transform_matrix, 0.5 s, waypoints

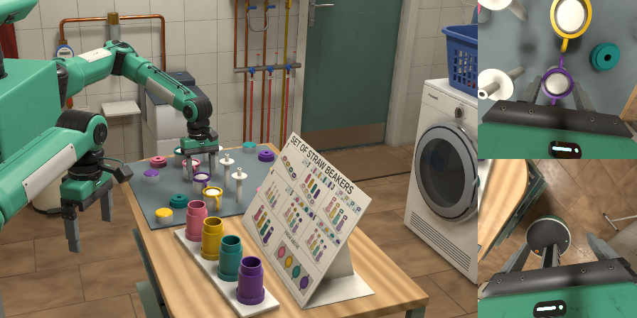R 362 -268 270, 0 0 -100, -21 -98 0, 110. L 465 423 66, 6 -12 -99, -89 -45 0, 59. Base. Camera 737 -1224 873, -8 91 -41, 99 10 2
right matrix: 0.979 -0.206 0.001 0.362 -0.206 -0.979 -0.004 -0.268 0.002 0.004 -1.000 0.270; gripper: 0.110
left matrix: 0.447 -0.892 0.065 0.465 -0.884 -0.452 -0.120 0.423 0.136 -0.004 -0.991 0.066; gripper: 0.059
base: 0.000 0.000 0.000

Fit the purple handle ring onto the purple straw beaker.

right matrix: 0.979 -0.206 0.001 0.362 -0.206 -0.979 -0.004 -0.267 0.002 0.004 -1.000 0.270
left matrix: 0.447 -0.892 0.063 0.466 -0.884 -0.452 -0.120 0.423 0.136 -0.002 -0.991 0.090; gripper: 0.049
